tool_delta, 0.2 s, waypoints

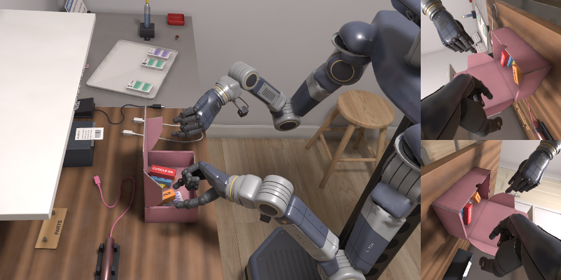R -19 767 867, -88 47 1, -2 0 -100, 24, tips 15 20 124, 15 74 125, 6 43 74, -10 40 66, -22 39 60. L 2 765 625, -87 47 -17, 19 0 -98, 24, tips 15 -19 124, 15 -74 125, 6 -43 75, -10 -40 66, -22 -39 59. Base. Camera 904, 7 68 73, 100 -10 0

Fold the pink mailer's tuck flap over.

R478515493507510518493t500504500i501496500m500500500r500500500l500500500 L506498501500507501493t500496500i500504500m500500500r500500500l501500500 B500500500
